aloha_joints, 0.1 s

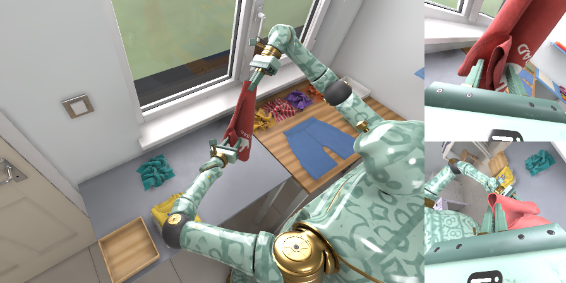R joints 94 14 -49 50 -114 125 111, 555 -42 511, -22 74 -64, 89 -12 -45, 3. L joints 68 39 -94 94 45 13 33, 534 11 254, 44 -89 -14, -83 -46 31, 45. Torso joints 385. Base. Camera 89 470 1049, 49 -37 -79, -55 -83 5
[1.194, 0.679, -1.645, 1.644, 0.784, 0.226, 0.572, 0.41, 1.634, 0.238, -0.850, 0.874, -1.991, 2.184, 1.941, 0.03, 0.385, 0.000, 0.000, 0.000]

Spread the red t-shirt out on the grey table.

[1.188, 0.679, -1.637, 1.648, 0.788, 0.216, 0.569, 0.41, 1.632, 0.239, -0.849, 0.876, -1.991, 2.182, 1.942, 0.00, 0.385, 0.000, 0.000, 0.000]
